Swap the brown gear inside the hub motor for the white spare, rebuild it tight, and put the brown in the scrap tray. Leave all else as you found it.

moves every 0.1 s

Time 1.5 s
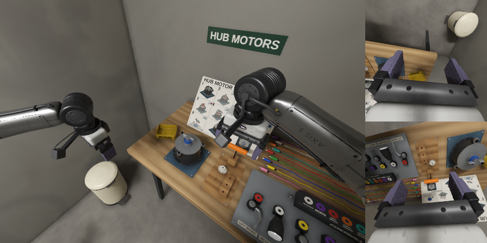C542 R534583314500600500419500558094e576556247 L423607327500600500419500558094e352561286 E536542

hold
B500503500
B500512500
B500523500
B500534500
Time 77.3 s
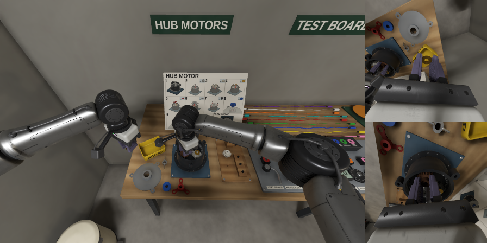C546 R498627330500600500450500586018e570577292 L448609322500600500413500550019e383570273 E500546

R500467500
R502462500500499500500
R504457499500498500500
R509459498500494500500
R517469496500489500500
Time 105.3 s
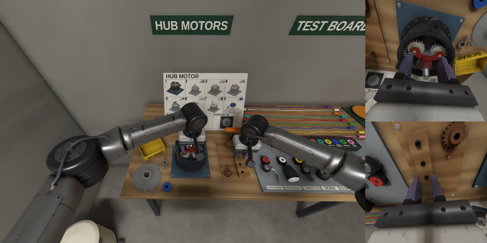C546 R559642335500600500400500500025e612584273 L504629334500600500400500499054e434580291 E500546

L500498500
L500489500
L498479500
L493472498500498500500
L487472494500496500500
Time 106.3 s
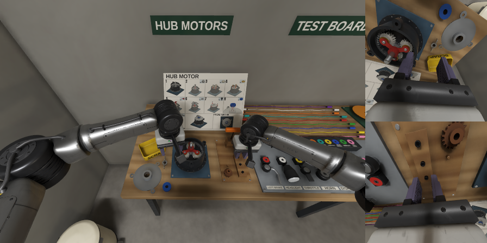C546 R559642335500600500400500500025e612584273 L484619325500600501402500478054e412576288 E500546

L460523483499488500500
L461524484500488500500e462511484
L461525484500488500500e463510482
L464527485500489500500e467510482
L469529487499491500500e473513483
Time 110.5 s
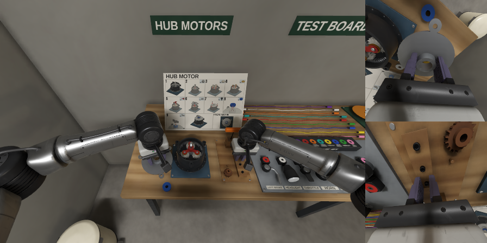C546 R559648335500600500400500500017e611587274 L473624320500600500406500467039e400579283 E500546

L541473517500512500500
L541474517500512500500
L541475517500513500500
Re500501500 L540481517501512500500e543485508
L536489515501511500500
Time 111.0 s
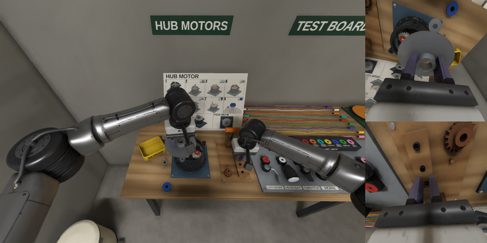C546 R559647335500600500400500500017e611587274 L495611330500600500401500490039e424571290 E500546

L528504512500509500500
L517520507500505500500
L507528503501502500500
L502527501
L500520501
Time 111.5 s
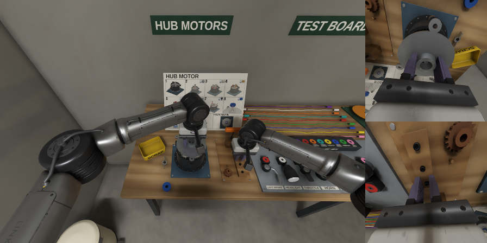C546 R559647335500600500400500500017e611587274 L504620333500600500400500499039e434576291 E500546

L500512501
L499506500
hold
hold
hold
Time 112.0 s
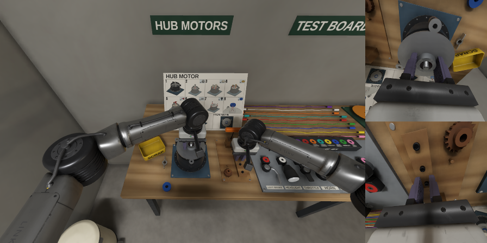C546 R559647335500600500400500500017e611587274 L504624334500600500400500499039e434578291 E500546

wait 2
L500500500
L501501500
L501502500
L500502500
hold
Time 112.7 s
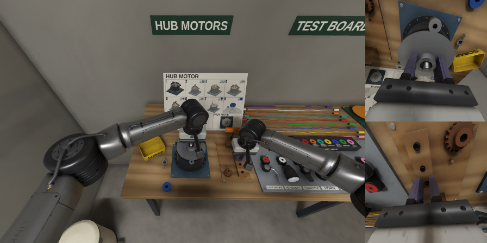C546 R559647335500600500400500500017e611587274 L504625333500600500400500499039e434578291 E500546

L500501501
L500500501
L499500500
L499500499
L500500499
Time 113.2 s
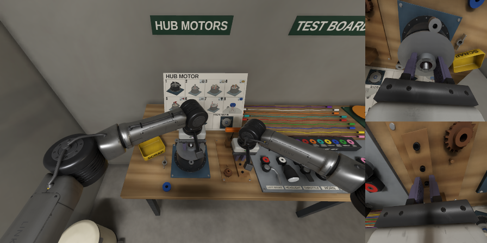C546 R559647335500600500400500500017e611587274 L503625333500600500400500499039e433579291 E500546

L502500500
hold
hold
L499501500
L499503500
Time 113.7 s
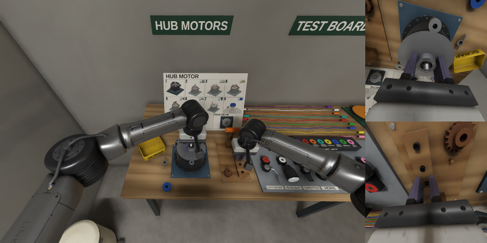C546 R559647335500600500400500500017e611587274 L504626333500600500400500499039e434579291 E500546

L500504500
L500503501
L500502501
L500501500
hold
L500500500
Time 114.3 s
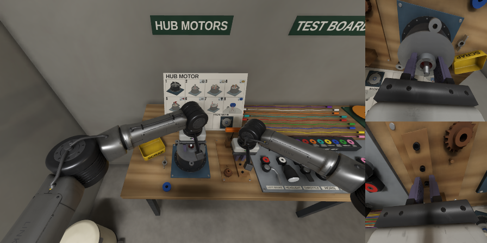C546 R559647335500600500400500500017e611587274 L504627333500600500400500499039e434580291 E500546

hold
R500500500500500500484 L500500500500500500510
L500500500500500500509
hold
hold
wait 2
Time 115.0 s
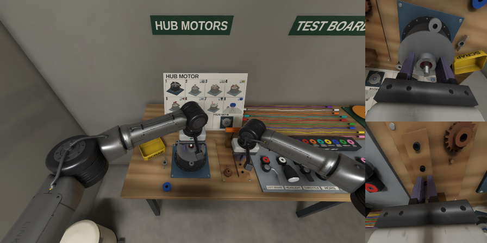C546 R559647335500600500400500500009e611587273 L504627333500600500400500499048e434580291 E500546

R500498500 L500498500
R499488500 L500488500
R497476501 L498477500e498483501
R488466503 L490472499
R476463505e486479513 L479475496
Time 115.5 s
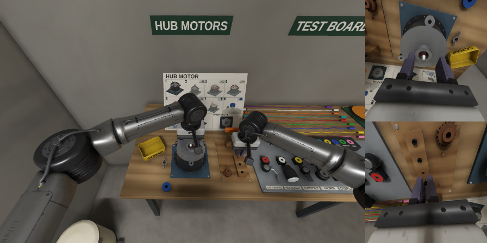C546 R555636335500600500400500500009e610583274 L501617333500600500400500499048e431574291 E500546

R462468507e476483518 L464488492
R454476508e468489522 L453500489
R450482509 L448510488
R451484509 L449514488499501500500
R454484509 L450514489e452505483
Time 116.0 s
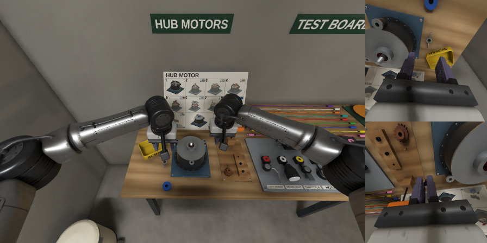C546 R530623340500600500400500500009e593575285 L475619327500600500400500499048e407575286 E500546

R459489508e465494514 L450516489
R470496506e473501510 L449516488
R483504502 L449517487
R493505500 L451514488e461503475
R499506501 L455514490
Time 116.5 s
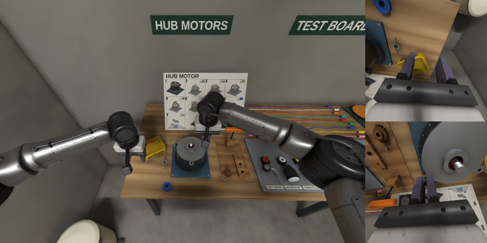C546 R518624342500600500400500500009e581575289 L447628320500600500400500500048e383580274 E500546

L463511493
L475508494
L488503497
R501500500
L500500501
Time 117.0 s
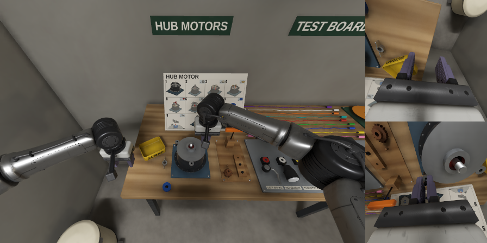C546 R518624342500600500400500500009e581576289 L438631318500600500400500500048e375581266 E500546

hold
hold
R500501500
R500503501
R500505501
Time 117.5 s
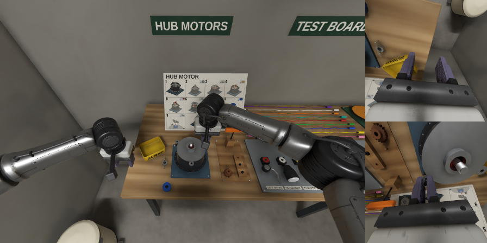C546 R518625342500600500400500500009e581576289 L438631318500600500400500500048e375581267 E500546

R500506500
R500504499
R501503500
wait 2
R501501499499500500510
R501501499499500499504
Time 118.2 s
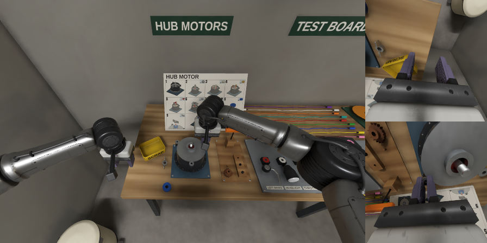C546 R518627342500600500400500500009e581577289 L438631318500600500400500500048e375581266 E500546

hold
R501501499500500500500
R500500500
L500500500
R497500501
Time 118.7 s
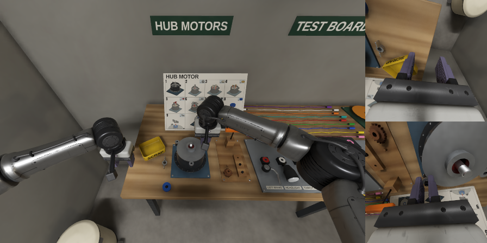C546 R518627342500600500400500500013e581577289 L438631318500600500400500500048e375581267 E500546

R494502500
R494503495
R495502486
R499501484
R506500490
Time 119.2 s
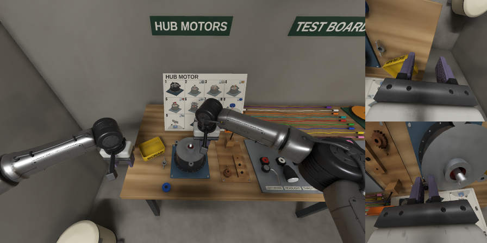C546 R518628338500600500400500500013e582578289 L438631318500600500400500500048e375581266 E500546

R509500506
R507500527
R501500532
R494499520
R492499496
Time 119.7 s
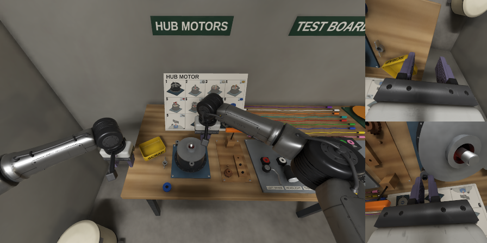C546 R518628347500600500400500500013e577578290 L438631318500600500400500500048e375581266 E500546

R494501472
R499501467
R506501480
R509500504
R506499528
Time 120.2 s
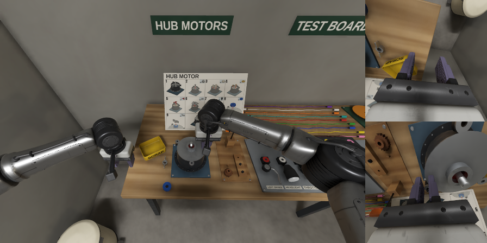C546 R519628338500600500400500499014e584578289 L438631318500600500400500500048e375581267 E500546

R501499533
R495499519
R492500495
R493501472
R499501468
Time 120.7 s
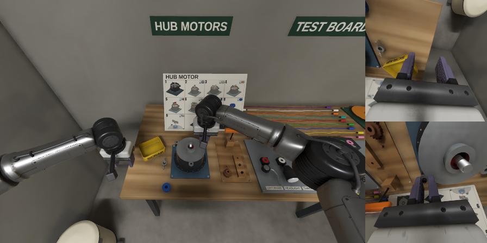C546 R517628342501600500400501500014e580578289 L438631318500600500400500500048e375581266 E500546

R506501481
R509501504
R506500528
R501499532
R495499519
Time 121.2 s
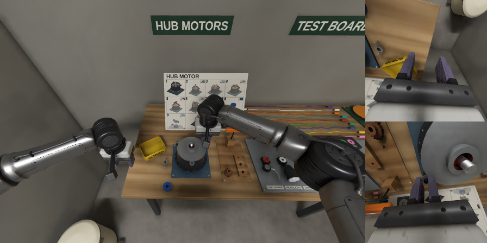C546 R519628345500600499400500500013e579578290 L438631318500600500400500500048e375581267 E500546

R492500496
R493501472
R499501467
R506501480
R509500505
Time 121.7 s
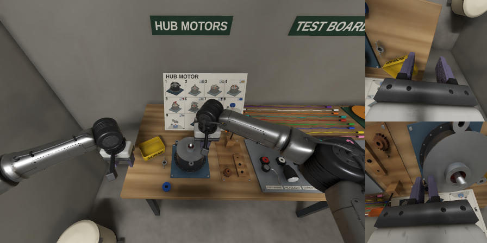C546 R519628337500600500400500500013e584578289 L438631318500600500400500500048e375581267 E500546

R506499529
R501499533
R495499519
R492500495
R493501472
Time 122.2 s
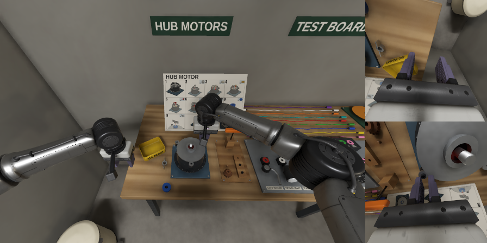C546 R518628346500600500400500500014e577578290 L438631318500600500400500500048e375581266 E500546

R499501468
R506501481
R509500504
R506499528
R503499532
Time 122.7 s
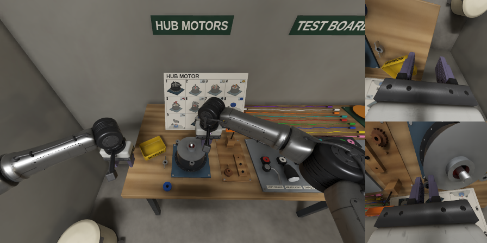C546 R519628340499600500400499499014e581578289 L438631318500600500400500500048e375581267 E500546

R500499519
R498500506
hold
R499500500
hold
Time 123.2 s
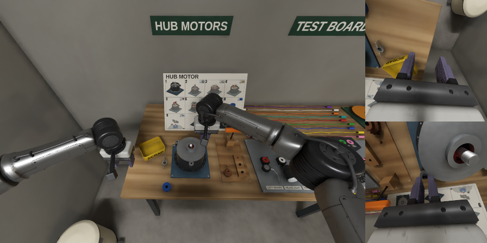C546 R518628347500600500400500500013e577578290 L438631318500600500400500500048e375581267 E500546

hold
hold
R501492499500500500503
R504485497
R512490492
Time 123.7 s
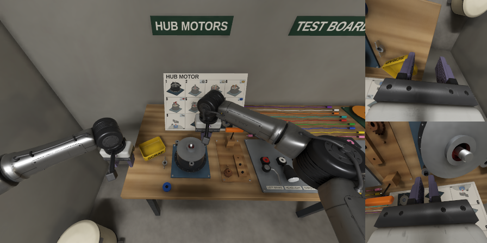C546 R520624346500600500400500500016e579577290 L438631318500600500400500500048e375581266 E500546

R521500484
R531509476
R537514472
R540516471
R540517471
